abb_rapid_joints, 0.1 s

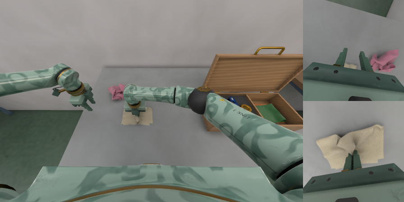R joints 69 -7 -96 64 95 -92 103, 424 89 26, 1 0 -100, 1 -100 0, 3. L joints 94 63 -111 107 -120 83 -69, 428 334 122, 0 0 -100, 100 -1 0, 38. Torso joints 384. Base. Head 0 54. Camera 123 0 591, 58 0 -81, 0 -100 0
T_ROB_R: MoveAbsJ [69.4,-7.4,-96.3,64.2,94.6,-91.8,102.5], vmax, fine, tool0;
T_ROB_R: g_MoveTo 2.9;
T_ROB_L: MoveAbsJ [94.4,62.8,-110.6,107.1,-120.4,82.6,-68.6], vmax, fine, tool0;
T_ROB_L: g_MoveTo 37.7;
Set_torso [384.5];
Set_base [0.0,0.0,0.0];
Set_head [0.1,54.4];

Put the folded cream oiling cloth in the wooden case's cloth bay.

T_ROB_R: MoveAbsJ [71.3,-6.7,-95.6,66.6,96.7,-94.1,104.5], vmax, fine, tool0;
T_ROB_R: g_MoveTo 5.4;
Set_base [0.0,0.1,0.0];
Set_head [0.0,54.4];
